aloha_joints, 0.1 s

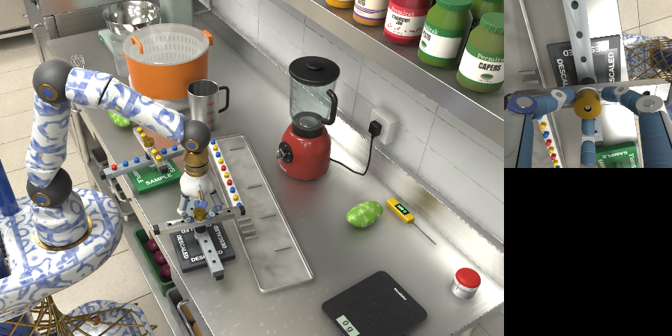R joints 36 10 0 107 0 63 -170, 382 -236 139, -1 0 -100, -69 72 0, 40, tips 0 -28 146, 24 14 146, -24 14 146. Torso joints 522. Base. Camera 27 -1113 1107, 38 65 -65, 87 -49 2
[0.627, 0.179, -0.003, 1.871, -0.007, 1.095, -2.962, 0.28, 0.000, -0.028, 0.146, 0.024, 0.014, 0.146, -0.024, 0.014, 0.146, 0.522, 0.000, 0.000, 0.000]

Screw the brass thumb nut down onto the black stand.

[0.616, 0.180, -0.014, 1.871, -0.004, 1.095, -2.857, 0.22, 0.000, -0.024, 0.146, 0.020, 0.012, 0.146, -0.020, 0.011, 0.146, 0.522, 0.000, 0.000, 0.000]
